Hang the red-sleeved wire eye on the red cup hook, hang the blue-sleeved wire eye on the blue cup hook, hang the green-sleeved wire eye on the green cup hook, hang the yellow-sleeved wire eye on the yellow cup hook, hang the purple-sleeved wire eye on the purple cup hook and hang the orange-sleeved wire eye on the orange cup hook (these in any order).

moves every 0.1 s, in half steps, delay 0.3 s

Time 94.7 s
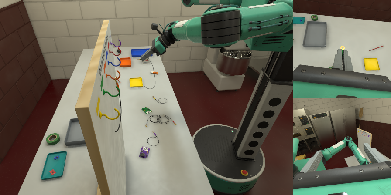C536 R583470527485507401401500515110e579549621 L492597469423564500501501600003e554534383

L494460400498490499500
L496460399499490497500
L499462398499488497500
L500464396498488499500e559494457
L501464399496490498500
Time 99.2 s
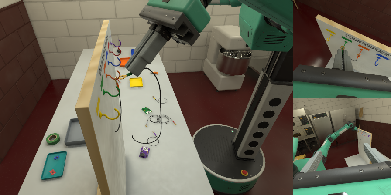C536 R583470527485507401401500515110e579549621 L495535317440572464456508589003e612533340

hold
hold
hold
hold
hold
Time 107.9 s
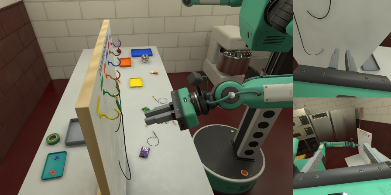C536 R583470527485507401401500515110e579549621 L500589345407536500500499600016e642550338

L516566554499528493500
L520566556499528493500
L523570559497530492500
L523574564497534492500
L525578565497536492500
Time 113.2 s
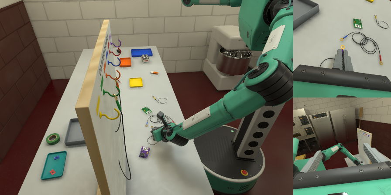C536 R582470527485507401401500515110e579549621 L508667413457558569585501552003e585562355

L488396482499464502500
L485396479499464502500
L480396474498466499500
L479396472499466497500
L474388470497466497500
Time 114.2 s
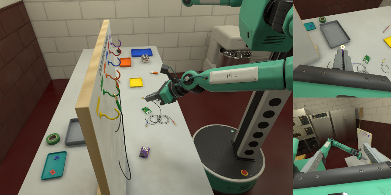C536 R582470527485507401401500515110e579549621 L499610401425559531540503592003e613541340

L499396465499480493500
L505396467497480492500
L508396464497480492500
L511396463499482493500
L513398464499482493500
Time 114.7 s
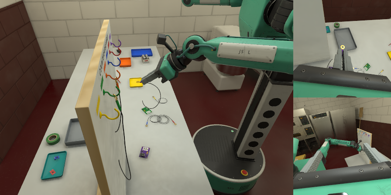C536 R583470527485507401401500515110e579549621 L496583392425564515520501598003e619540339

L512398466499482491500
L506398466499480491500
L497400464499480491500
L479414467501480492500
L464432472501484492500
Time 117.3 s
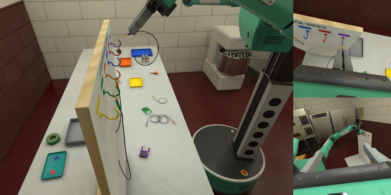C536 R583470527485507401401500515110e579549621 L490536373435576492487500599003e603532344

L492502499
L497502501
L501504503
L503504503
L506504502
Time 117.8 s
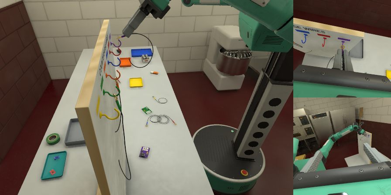C536 R582470527485507401401500515110e579549621 L486537372435576492487500599003e601532344

L507506503
L507506503498498506500
L509508504496498514500
L510512502497500523500
L508514501498502532500
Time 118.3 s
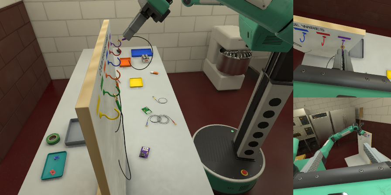C536 R583470527485507401401500515110e579549621 L486539373435575491487500599003e601532344

L506512502497502538500
L503512503495500537500
L500512504496500535500
L498508506496502531500
L500504504499502519500
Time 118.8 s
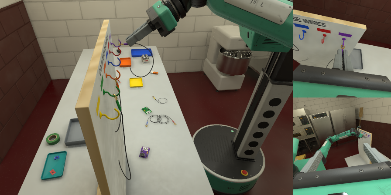C536 R583470527485507401401500515110e579549621 L487543372417555489487500599003e612537340

hold
L504498502500500500500
hold
hold
hold
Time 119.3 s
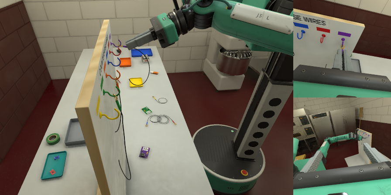C536 R583470527485507401401500515110e579549621 L487545373409539489487499599003e619538339

hold
L506498502
hold
hold
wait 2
L504498502500500500513
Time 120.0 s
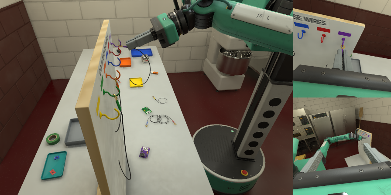C536 R582470527485507401401500515110e579549621 L487545372409539488487499599003e619538339

hold
hold
hold
hold
hold
hold
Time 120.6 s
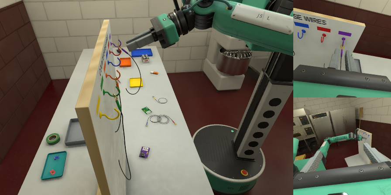C536 R583470527485507401401500515110e579549621 L487545372409539488487499599016e619538339

hold
hold
hold
hold
hold
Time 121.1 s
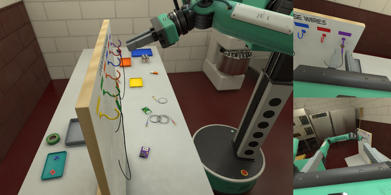C536 R583470527485507401401500515110e579549621 L487545372409539488487499599016e619538339

hold
hold
hold
hold
hold
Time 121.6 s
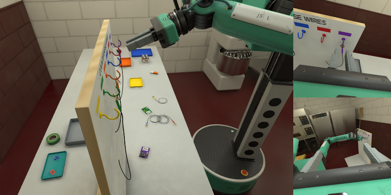C536 R583470527485507401401500515110e579549621 L487545372409539488487499599016e619538339

hold
hold
L517498505500502500500
L530504510499504497500
L546522525500510496500
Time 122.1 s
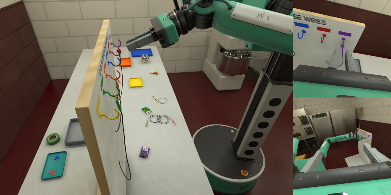C536 R583470527485507401401500515110e579549621 L487545372409539488487499599016e619538339

L551540543500518496500
L540560560500522494500
L523574570500524494500
L505582576499526493500
L498582577499526493500
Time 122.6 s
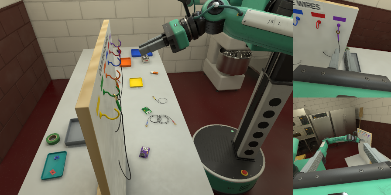C536 R583470527485507401401500515110e579549621 L496552379409542497497500600016e627539338

L494580578499524493500
L495580576499524493500
L497580575499524493500
L500580574500524494500
L503580577500526494500e443506513
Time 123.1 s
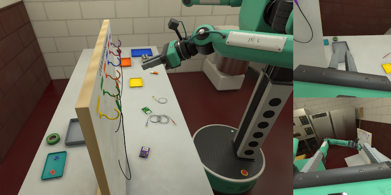C536 R582470527485507401401500515110e579549621 L496574399414548517519501598016e622539338

L507580577498526495500e440506514
L512580576498526495500e441512517
L517580574498526495500e445516518
L521580574500526496500e447518519
L524578573500524496500
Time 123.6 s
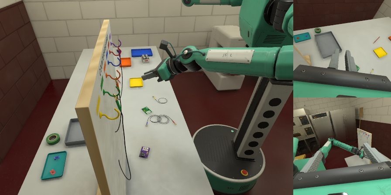C536 R583470527485507401401500515110e579549621 L496595417422552534540500592016e608541342

L528578574500526496500
L530578573499526497500
L531580571498524499500
L531578571498522499500
L530578573499522497500
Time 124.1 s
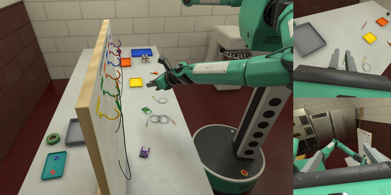C536 R583470527485507401401500515110e579549621 L502619438436556552563499578016e594547347

L528576572498522499500
L529578571498522499500
L528578568500520500500
L528578568500520500500
L530578569500520500500
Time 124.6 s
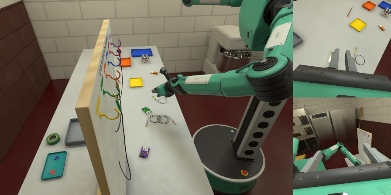C536 R583470527485507401401500515110e579549621 L509639456448558563576499565016e583560356

L525570565499518502500
L522562557499516502500
L516544539499512502500
L512526524500508500500
L506510511
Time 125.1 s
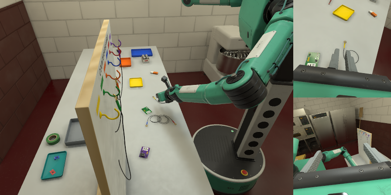C536 R582470527485507401401500515110e579549621 L517663476461558572588500548016e575576369

hold
hold
hold
hold
hold
L501498498
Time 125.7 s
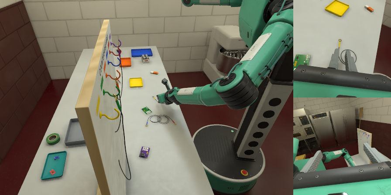C536 R583470527485507401401500515110e579549621 L518668480465558574590500543016e573581374

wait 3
L497504507
L491510516498500499500
L482518527498498499500
L475524535498498499500
L476528538496498498500
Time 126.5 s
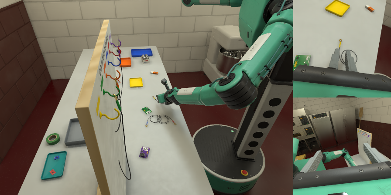C536 R583470527485507401401500515110e579549621 L518669481465558573590500543016e573582374

L479526535
L485524526
L493520517
L497512507
L500506504
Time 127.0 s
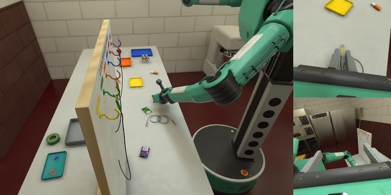C536 R582470527485507401401500515110e579549621 L511676490465560572590500544016e567586385

L500506504
L500506504500500500484
R499500502
hold
hold
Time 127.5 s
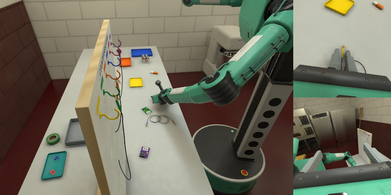C536 R583470527485507401401500515110e579549621 L510678491464560572589500545016e566589388

hold
hold
hold
L504492502
L503474499498498499500
L498440495498492499500
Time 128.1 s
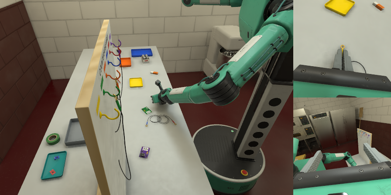C536 R583470527485507401401500515110e579549621 L510678491464560572589500545003e566589388

L500414489498490499500
L499398482498488499500e494438463
L497394477499484497500
L493392471499482497500
L493398469497482497500
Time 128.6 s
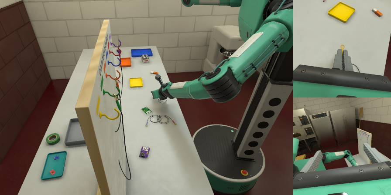C536 R582470527485507401401500515110e579549621 L510667490461561569587500549003e564581384

L492398462497482497500
L490402457497482497500
L488404450498480499500
L490406442496478498500
L488412434497476497500e534452460
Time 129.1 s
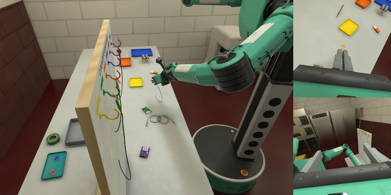C536 R583470527485507401401500515110e579549621 L508639482452563561578499563003e566563372

L484416428499476497500e537456463
L482426423498478499500e542458461
L481430416496476498500
L483438411496476498500
L483444406497476501500
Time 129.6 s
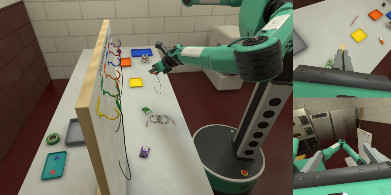C536 R583470527485507401401500515110e579549621 L504614466441565548563499578003e574548361

L482446402497476501500
L484452402498476499500
L486456399498476499500
L486456397497478501500
L488458398496478500500
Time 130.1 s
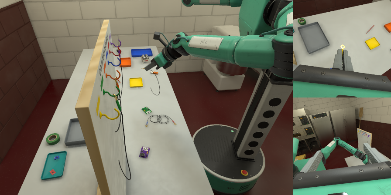C536 R583470527485507401401500515110e579549621 L498598441433566533544500590003e588540350

L491458397496478498500
L495460396498478499500
L497460397497478501500
L499460398496478500500
L503460399496480498500
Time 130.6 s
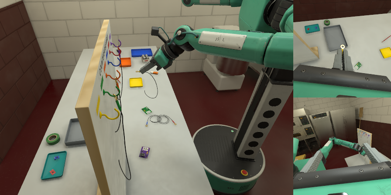C536 R583470527485507401401500515110e579549621 L494587412428568516524502597003e603538343

L506458396498480499500
L508454397498480499500
L512452399496480498500
L515454400496480498500
L517452401498480499500
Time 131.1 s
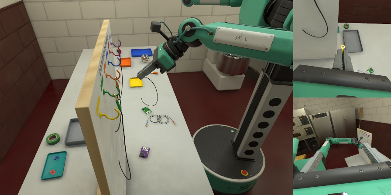C536 R583470527485507401401500515110e579549621 L493576384427568501505504600003e615539339

L519450402499480497500
L521448403497480497500
L521446403496480498500
L522446405498480499500e503506499
L523444403499480497500
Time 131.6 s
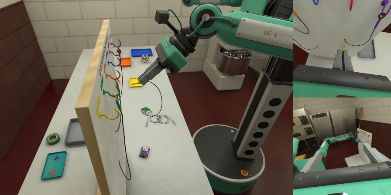C536 R583470527485507401401500515110e579549621 L497564356429570487487505599003e624539338

L520444404497480497500
L518444406497480497500
L515442407499478497500
L508442408499478497500
L491448416497478497500e447478508
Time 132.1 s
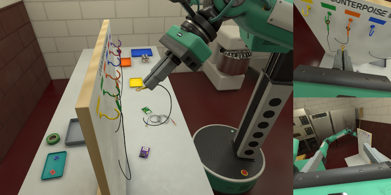C536 R583470527485507401401500515110e579549621 L501550329435571474469507595003e625540338

L478456428497478497500e437472515
L473470454498482499500e444474514
L475486481498490499500e460482514
L486492496
hold
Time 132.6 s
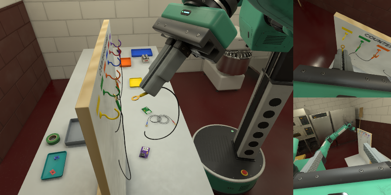C536 R583470527485507401401500515110e579549621 L500537305444573462452508587003e614535340

hold
hold
L501498503500498500500
hold
hold
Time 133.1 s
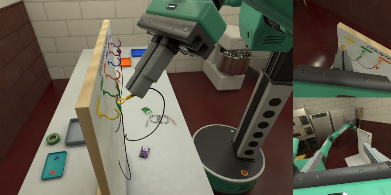C536 R583470527485507401401500515110e579549621 L497536302446573459448509585003e610533341

hold
hold
L506496502
hold
hold
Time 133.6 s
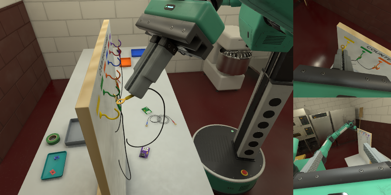C536 R582470527485507401401500515110e579549621 L496536302446573458447509584003e609533341

hold
hold
hold
hold
hold
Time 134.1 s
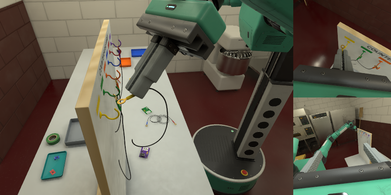C536 R583470527485507401401500515110e579549621 L497536302446573459447509584003e609533341

hold
hold
hold
hold
hold
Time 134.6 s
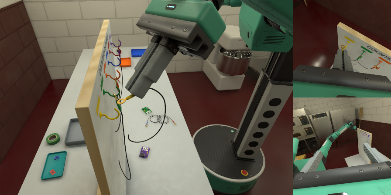C536 R583470527485507401401500515110e579549621 L497536302446573459447509584003e609533341

hold
hold
hold
hold
hold
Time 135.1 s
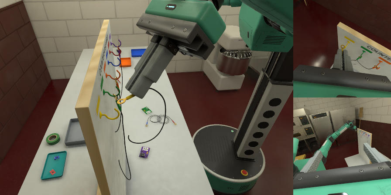C536 R583470527485507401401500515110e579549621 L497536302446573459447509584003e609533341

hold
L498500504
L494504504
L491508505
L491508505
L495504502
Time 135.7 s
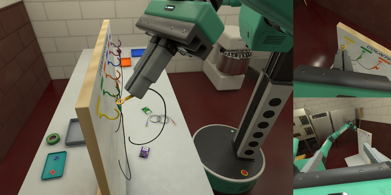C536 R583470527485507401401500515110e579549621 L496536302446573459447509584003e609533341

L499502502
L501504503
L504506502
L506506502
L507506503499500502500
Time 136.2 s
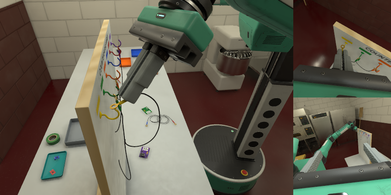C536 R582470527485507401401500515110e579549621 L494538303446573458447509584003e608533342

L509506504500500506500
L509506504499502513500
L507508503497502523500
L507512503495500533500
L505514504495500537500
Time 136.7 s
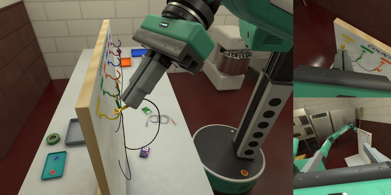C536 R582470527485507401401500515110e579549621 L495541303444572458447508584003e610534341

L501510503497502538500
L498510504496502535500
L498508504496502531500
L500502504499500519500
L503500503500500506500
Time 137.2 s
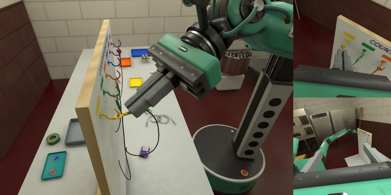C536 R583470527485507401401500515110e579549621 L495545302425550456447494584003e624539338

hold
hold
hold
hold
hold
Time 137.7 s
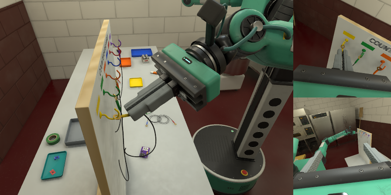C536 R583470527485507401401500515110e579549621 L494546303420540456448489585003e629541337

hold
hold
hold
hold
hold
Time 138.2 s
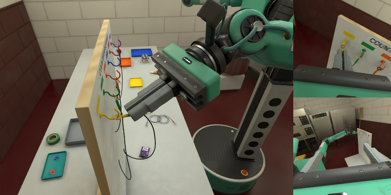C536 R583470527485507401401500515110e579549621 L494546303420540456448489585003e629541337

L503496503500500500513
hold
hold
hold
hold
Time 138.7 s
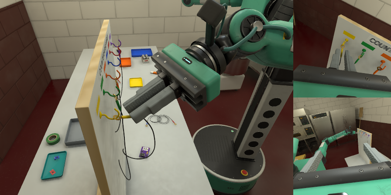C536 R583470527485507401401500515110e579549621 L494546303420540456448489585013e629541337

hold
hold
L505496504
hold
hold
